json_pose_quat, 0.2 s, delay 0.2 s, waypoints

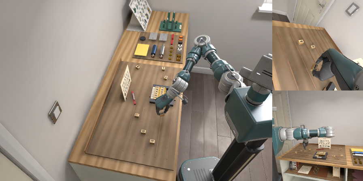R 382 -233 964, -1 1 -100, 97 22 -1, 13, tips 15 27 124, 15 66 126, 7 44 67, -10 42 59, -22 40 54. Base. Camera 623 488 2030, -8 -65 -75, -99 14 -2
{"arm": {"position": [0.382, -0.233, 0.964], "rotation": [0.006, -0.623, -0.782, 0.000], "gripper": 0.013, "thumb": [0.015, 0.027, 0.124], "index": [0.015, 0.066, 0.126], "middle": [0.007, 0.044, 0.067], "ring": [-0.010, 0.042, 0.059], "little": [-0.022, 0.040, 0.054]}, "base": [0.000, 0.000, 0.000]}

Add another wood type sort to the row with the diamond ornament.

{"arm": {"position": [0.334, -0.342, 0.960], "rotation": [0.006, -0.744, -0.668, 0.001], "gripper": 0.000, "thumb": [0.015, 0.032, 0.123], "index": [0.016, 0.061, 0.125], "little": [-0.021, 0.041, 0.054]}, "base": [0.001, 0.000, 0.001]}
